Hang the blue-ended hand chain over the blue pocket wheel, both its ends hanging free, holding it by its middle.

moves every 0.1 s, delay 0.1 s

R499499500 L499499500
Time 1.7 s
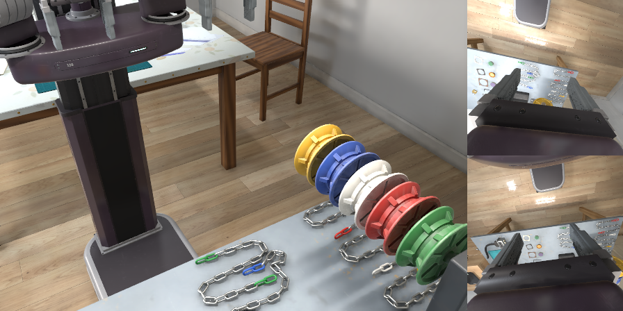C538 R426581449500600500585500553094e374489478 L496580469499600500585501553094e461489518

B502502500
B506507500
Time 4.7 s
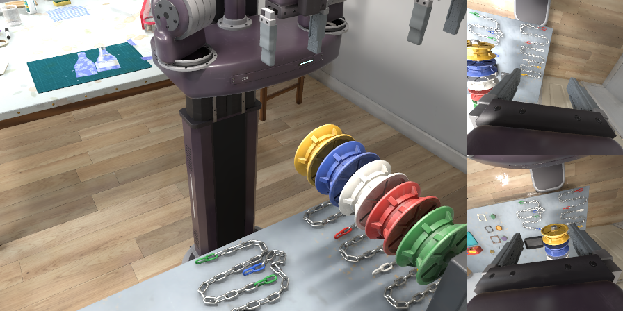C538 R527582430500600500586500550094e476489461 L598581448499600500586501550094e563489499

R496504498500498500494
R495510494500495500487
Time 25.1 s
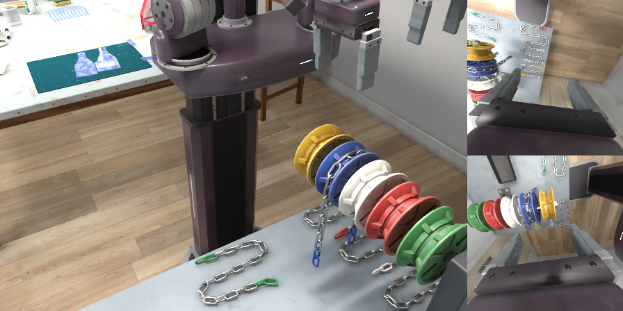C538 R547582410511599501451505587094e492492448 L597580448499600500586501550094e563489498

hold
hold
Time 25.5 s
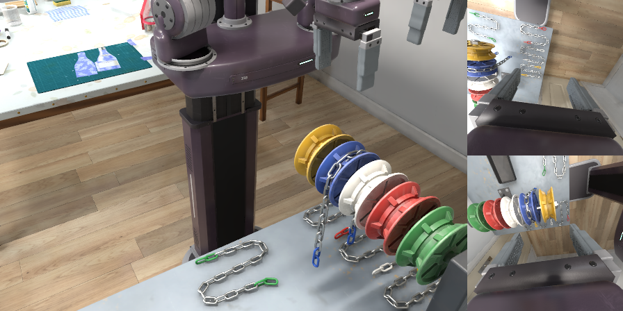C538 R547582410511599501451505587094e492492448 L597581448499600500586501550094e563489498

hold
hold
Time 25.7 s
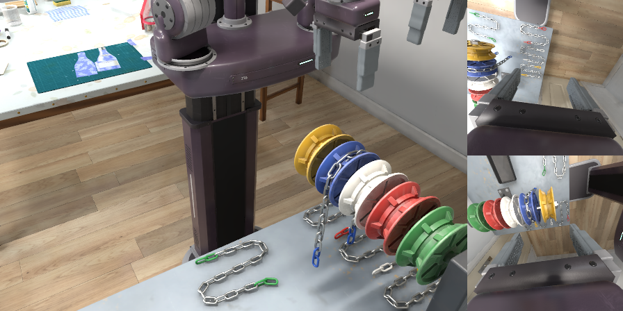C538 R547582410511599501451505587094e492492448 L597581448499600500586501550094e563489498

hold
hold
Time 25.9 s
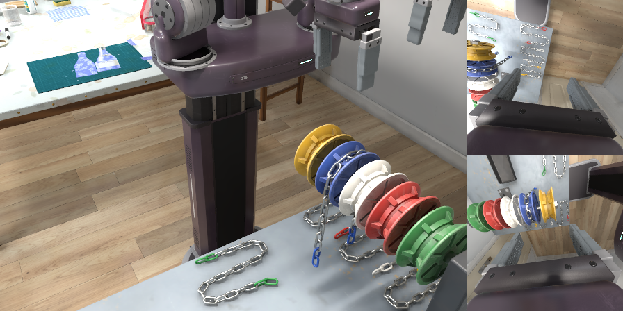C538 R547582410511599501451505587094e492492448 L597581448499600500586501550094e563489498

done
